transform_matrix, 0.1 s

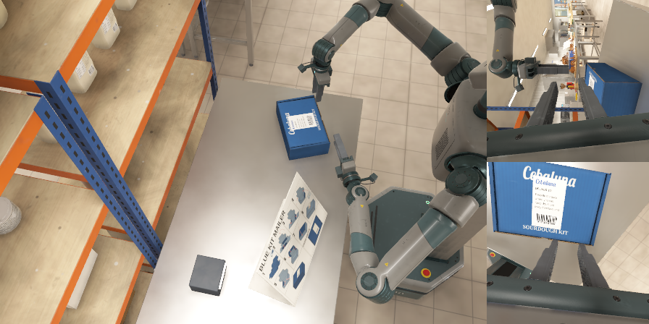R 602 -217 178, 0 0 -100, 40 -92 0, 40. L 488 -5 171, 40 -92 0, -15 -7 -99, 40. Base. Camera 564 1006 1626, 16 -49 -86, -97 -23 -5
right matrix: 0.916 0.401 0.002 0.602 0.401 -0.916 0.002 -0.217 0.002 -0.001 -1.000 0.178; gripper: 0.040
left matrix: -0.903 -0.147 0.403 0.488 -0.397 -0.066 -0.915 -0.005 0.161 -0.987 0.001 0.171; gripper: 0.040
base: 0.000 0.000 0.000

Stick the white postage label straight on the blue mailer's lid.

right matrix: 0.916 0.400 -0.003 0.598 0.400 -0.916 -0.002 -0.251 -0.003 0.000 -1.000 0.201
left matrix: -0.903 -0.147 0.403 0.488 -0.397 -0.067 -0.915 -0.006 0.162 -0.987 0.002 0.171
